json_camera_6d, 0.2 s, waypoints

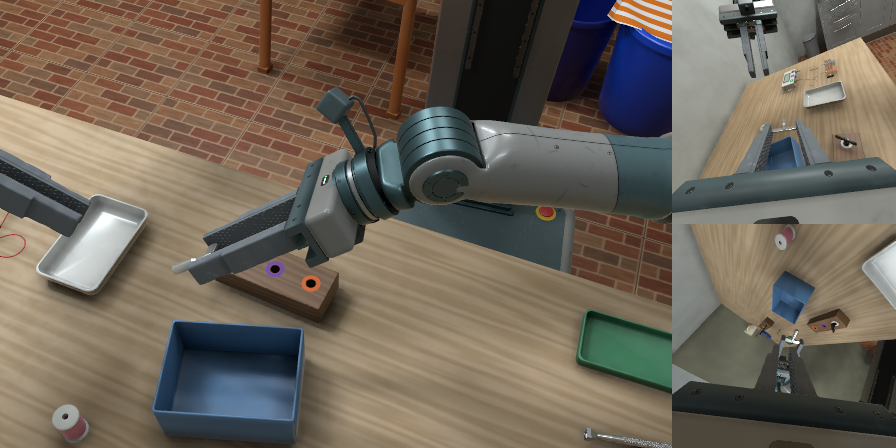R -256 -10 675, 84 48 26, 1 -50 87, 17. L -129 32 728, -86 36 35, 12 -53 84, 44. Camera 774, 1 -60 -80
{"right": {"position": [-0.256, -0.010, 0.675], "rotation": [-0.549, 0.723, 0.420, 0.011, -0.496, 0.868], "gripper": 0.017}, "left": {"position": [-0.129, 0.032, 0.728], "rotation": [-0.490, -0.770, -0.409, 0.125, -0.526, 0.841], "gripper": 0.044}}

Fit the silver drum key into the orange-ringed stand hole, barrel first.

{"right": {"position": [-0.257, -0.010, 0.674], "rotation": [-0.549, 0.723, 0.419, 0.010, -0.496, 0.868], "gripper": 0.017}, "left": {"position": [-0.106, 0.028, 0.743], "rotation": [-0.654, -0.681, -0.330, 0.189, -0.570, 0.800], "gripper": 0.034}}
